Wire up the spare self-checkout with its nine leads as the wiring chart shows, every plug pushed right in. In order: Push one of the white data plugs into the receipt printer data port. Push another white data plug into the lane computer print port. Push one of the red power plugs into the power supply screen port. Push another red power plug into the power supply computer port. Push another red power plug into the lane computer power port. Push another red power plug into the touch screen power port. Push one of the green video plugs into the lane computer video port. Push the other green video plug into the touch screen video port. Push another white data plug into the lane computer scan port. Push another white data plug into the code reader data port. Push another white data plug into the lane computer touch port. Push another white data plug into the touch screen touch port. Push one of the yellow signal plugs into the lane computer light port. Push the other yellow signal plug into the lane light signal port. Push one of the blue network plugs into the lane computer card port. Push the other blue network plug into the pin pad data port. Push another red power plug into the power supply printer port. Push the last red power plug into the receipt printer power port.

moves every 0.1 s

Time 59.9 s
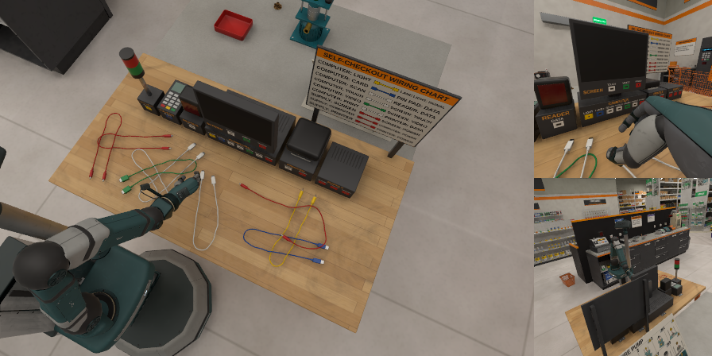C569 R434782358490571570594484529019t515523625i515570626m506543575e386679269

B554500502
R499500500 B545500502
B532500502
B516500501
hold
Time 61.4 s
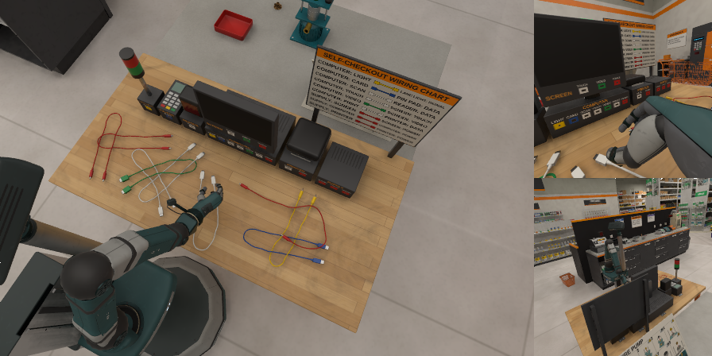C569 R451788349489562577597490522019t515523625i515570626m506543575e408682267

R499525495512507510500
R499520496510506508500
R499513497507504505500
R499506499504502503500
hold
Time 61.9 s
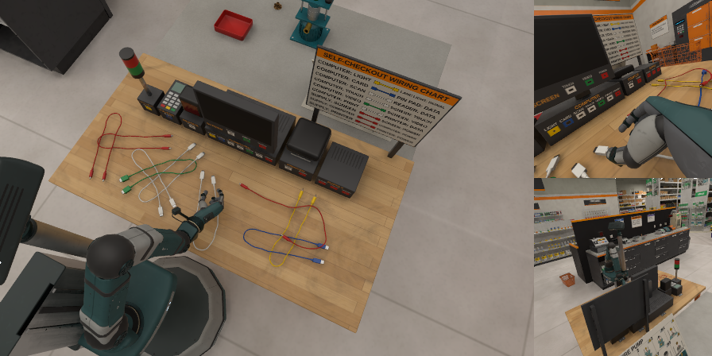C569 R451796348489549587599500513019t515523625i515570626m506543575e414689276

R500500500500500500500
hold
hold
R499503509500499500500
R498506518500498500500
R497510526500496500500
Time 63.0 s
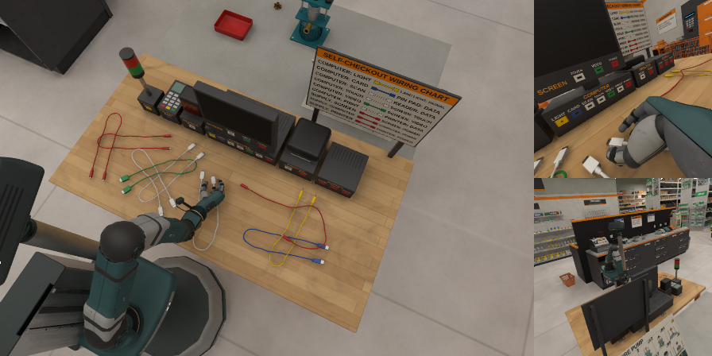C569 R449804360484549586598500518019t515523625i515570626m506543575e417697286

R500508500
hold
R500501499500500500500
hold
Rt498506500i499494500
R500502500
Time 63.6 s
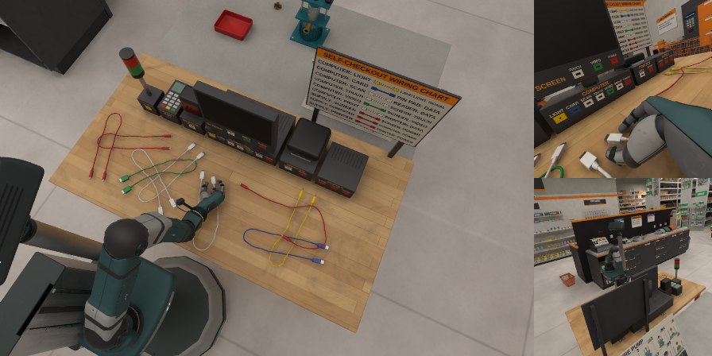C569 R449806360484548586598500518018t516523625i516570626m506543575e418699287

R500503500t499507499i500493499
Rt499506499i500492499
Rt499505499i500492499
hold
Rt499503500i500494500
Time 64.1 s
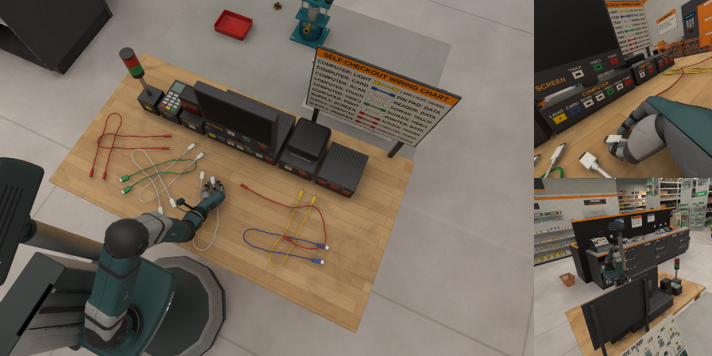C569 R449806360484548586598499518006t516531624i516561626m506543575e418699288

Rt499503500i500494500
R499501499t499499500i500498499
R499492500t499505498i500493497m500500499
R502482499t500511496i502488495m500500497
R516477496501504500500t501514496i502487496
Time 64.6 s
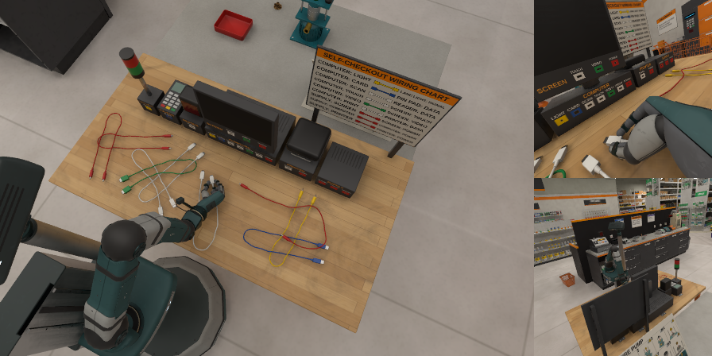C569 R450803360484549586598500518004t515532624i516558625m506543574e416696285

R533480492502507500500t501508498i501493498m500500497
R546487490503510501500t501506499i501495499m500500497
R552492488504511500500i501494498m500500497
R554494487504511500500t501508498i501493498m500500497
R555495487503511500500t501509497i501491497m500500497
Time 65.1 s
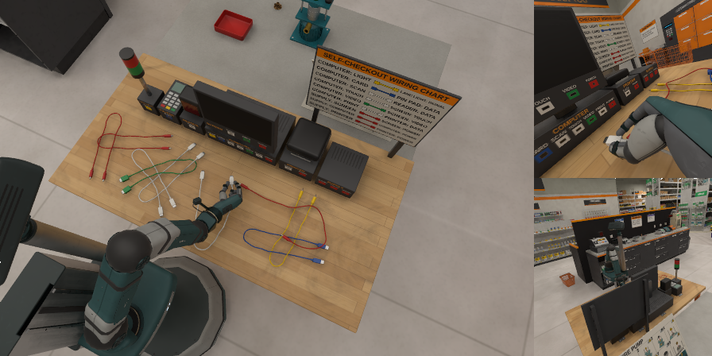C569 R472796356498544590600500502004t516532624i516559625m506544569e423695279

R556495486503511500500t501511496i501490496m500500497
R556494486504510499500t501512496i502488495m500500497
R556494486504510499500t501514496i502487495m500500497
R556494486503510499500i502486495m500500497
R554495486503509499500m500501498
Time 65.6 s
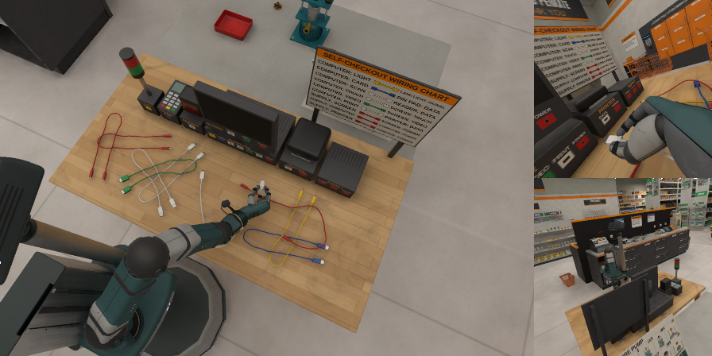C569 R501793350514538591599500485003t516533624i516558625m507544565e433700276

R550496487503508499500m500501498
R539497489503506500500
R527497492502504500500
R514498494t502512496i502488496
Rt501507498i501493498
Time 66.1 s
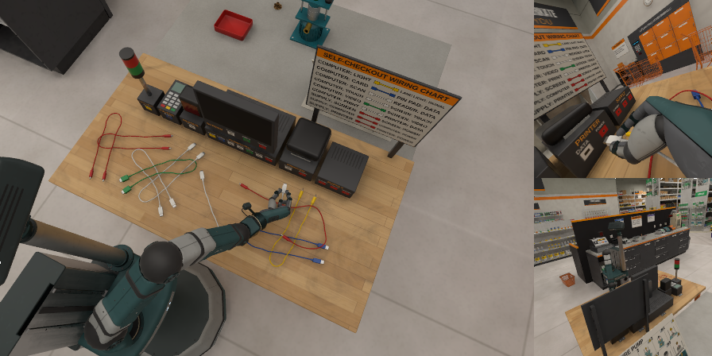C569 R518792346523534591597500476004t516533624i516558625m507545563e439703274

R501500498500500500500t501506499i501495499
Ri501494498
Rm500500501
hold
B497500500
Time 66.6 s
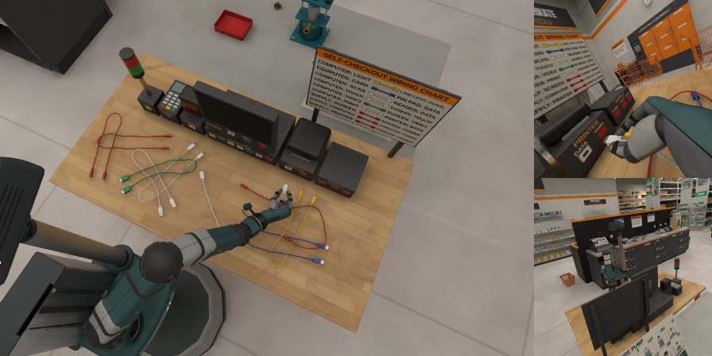C569 R518792345523534591597500476005t516532624i516559625m507545563e439703274

B489500500
B477500500
B464500500
B453500501
B444500501
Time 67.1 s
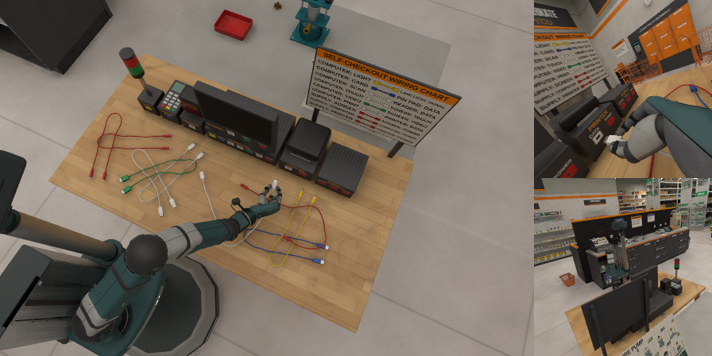C569 R506792351523534591597500476005t516532624i516559625m507545564e427703280

B437500501
B433500501
B432500501
B432500501
B435500500
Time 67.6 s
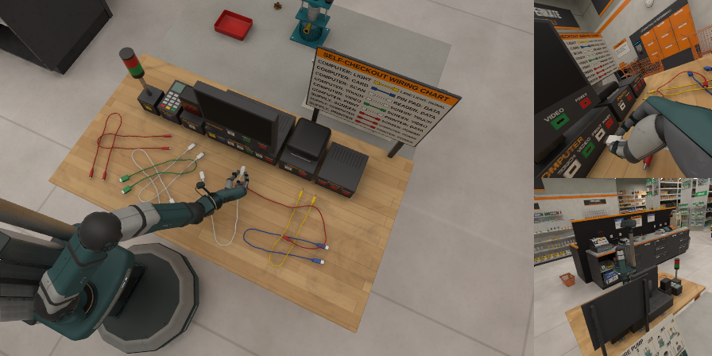C569 R475792366523534591597500476005t516532624i516559625m507545564e396703294

B441500500
B450500500
B460500501
B472500500
B485500500
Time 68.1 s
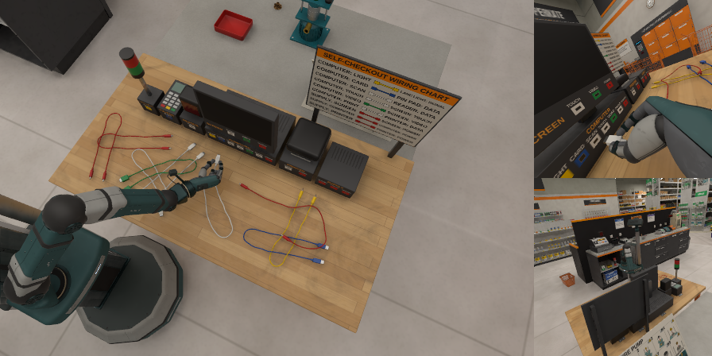C569 R453791376523534591597500476005t516532624i516559625m507545564e374703304

hold
hold
hold
hold
R507497497499501500500
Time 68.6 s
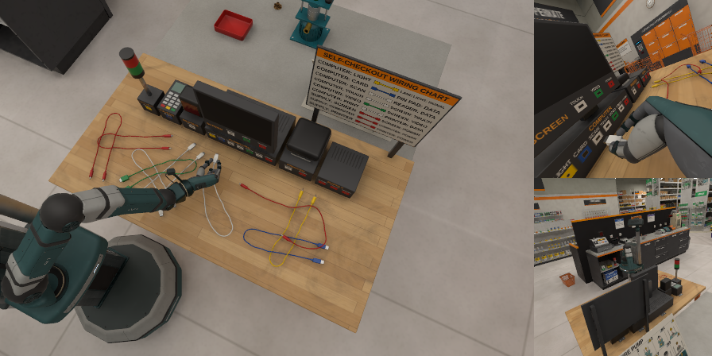C569 R452792377523534591597500476005t516532624i516559625m507545564e373703305

R517493492499502501500
R529488487498504501500
R539485484497505501500
R545483481496506502500
R548483479496506502500t501507497
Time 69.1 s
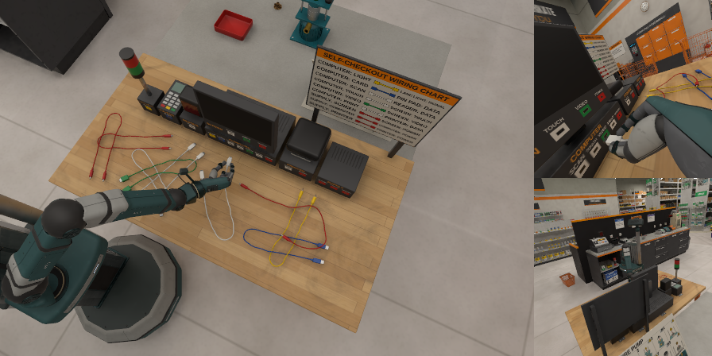C569 R468786371528539588595501469005t516532624i516559625m507545564e376703300

R550486478497506502500t501509497i501492498
R551494477497506502500t501510496i501491497m500500499
R550504477496506502500t501511496i502489496
R550511477496506502500t501512496i502487495
R549515477497505503500t501514496i502486495
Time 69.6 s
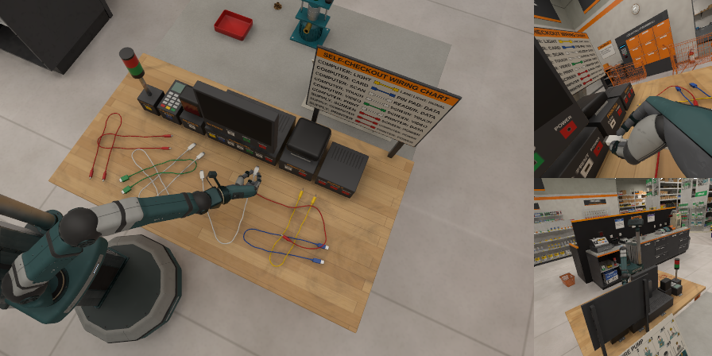C569 R494785360535546582591502459004t516533623i516559625m507545563e385711296

R548517479497505502500
R543517485497504502500
R536517492
R527515504499501501500
R520514513499499500500
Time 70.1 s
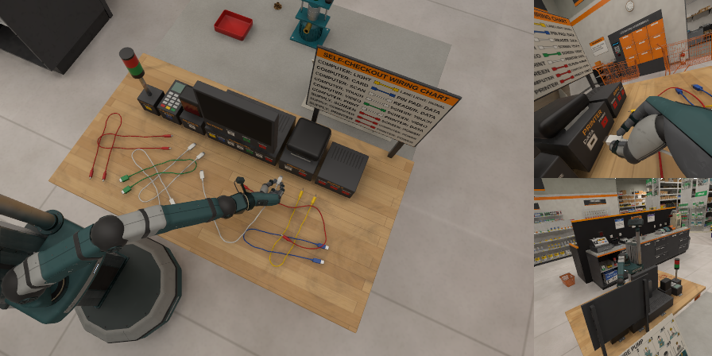C569 R514793356538550578589504455003t516534624i516559625m507545563e395728296

R514512517
R509510515500499499500
R505505509
R501502503500500500500t501511496i502488496
Rt500506498i501493498
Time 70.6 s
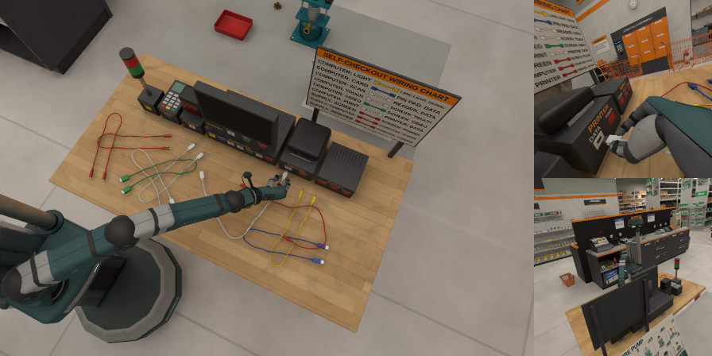C569 R518797362536551578590504456003t516534624i516559625m507545563e397739299

Rt500505499i501494499
hold
Ri501494498m500500501
R500499500500500499500
R501498502500499498500
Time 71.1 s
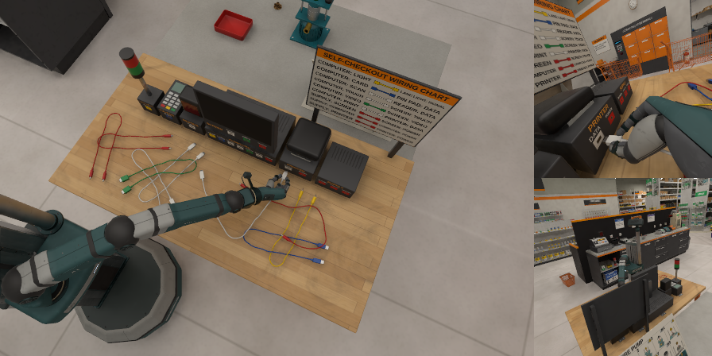C569 R518797362536550578590503456004t516532624i516559625m507545563e397739299

R501498504499499498500
R500498505499498497500
R500498504499499497500
R501499503499499498500
R501500503
